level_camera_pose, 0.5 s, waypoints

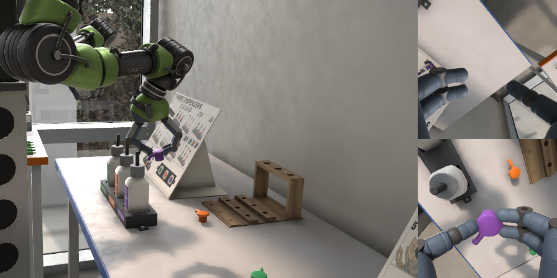R -108 279 1130, 19 98 8, 98 -19 6, 21, tips 0 -19 128, 12 19 130, -12 20 130. L -406 222 1616, 0 100 0, -90 0 43, 45, tips 0 32 130, 12 -31 131, -12 -31 131. Base. Camera 464, 1 20 98, 100 -5 0
R473570532519598508598481506021t500500500i500500500m500500500 L398556654500600500410500543045t500500500i500500500m500500500 B500500500

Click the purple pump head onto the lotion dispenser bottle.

R459562540506600498590493458006t500514493i500488494m500486493 Li500500499m500500499
